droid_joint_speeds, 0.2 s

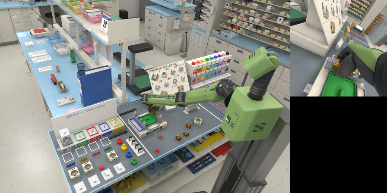R joints 30 40 35 -93 134, 360 -630 95, 5 -17 -98, -94 -35 1, 33, tips 15 23 124, 24 71 126, 6 71 125, -10 40 63. Torso joints 896. Base. Camera 722 679 1209, -18 -79 -58, -98 18 5

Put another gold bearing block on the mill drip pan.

[-0.01, 0.00, 0.01, -0.01, 0.00, 0.65, 0.000, 0.000, 0.000, 0.000, 0.000, 0.000, 0.000, 0.000, 0.000, 0.000, 0.000, 0.005, 0.000, 0.000, 0.000, 0.00]
